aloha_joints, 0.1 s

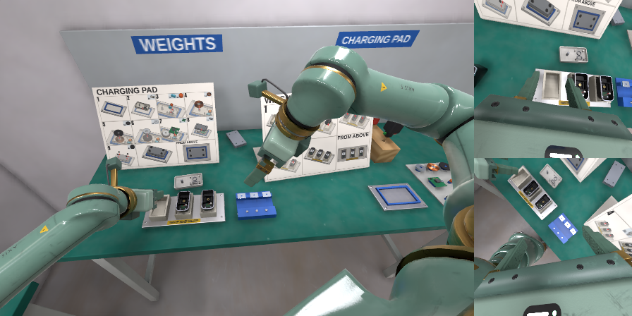R joints 73 68 -53 142 -134 107 -2, 384 -231 268, 36 18 -91, 60 -79 8, 110. L joints 59 26 -71 102 51 -75 -116, 548 21 105, 57 -35 -74, -51 -86 2, 52. Torso joints 336. Base. Head -29 44. Camera 139 -39 576, 63 -34 -70, -48 -88 0
[1.025, 0.451, -1.237, 1.776, 0.894, -1.301, -2.028, 0.47, 1.279, 1.195, -0.925, 2.486, -2.345, 1.872, -0.042, 1.00, 0.336, 0.000, 0.000, 0.000, -0.498, 0.776]

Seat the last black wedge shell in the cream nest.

[1.030, 0.601, -1.230, 1.768, 0.929, -1.065, -2.258, 0.47, 1.280, 1.194, -0.926, 2.486, -2.347, 1.874, -0.042, 1.00, 0.337, 0.000, 0.000, 0.000, -0.497, 0.776]
